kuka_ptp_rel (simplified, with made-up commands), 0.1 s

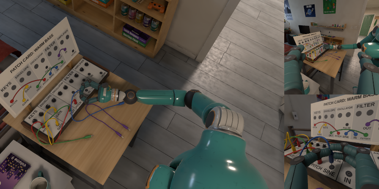R joints 17 44 -18 96 117 6 15, 597 -296 98, 96 28 -1, 28 -96 1, 0, tips 0 -10 129, 12 4 130, -12 9 130. L joints 16 37 34 132 -62 78 -120, 326 207 350, 28 -96 -7, -96 -28 -2, 126, tips 0 75 145, 12 -74 147, -12 -74 147. Torso joints 474. Base. Camera 286 175 1071, 3 -51 -86, -93 -33 15

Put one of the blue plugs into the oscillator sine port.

R: PTP_REL {A1 -0.07, A2 -0.26, A3 0.25, A4 -0.13, A5 -0.24, A6 -0.27, A7 -0.01}
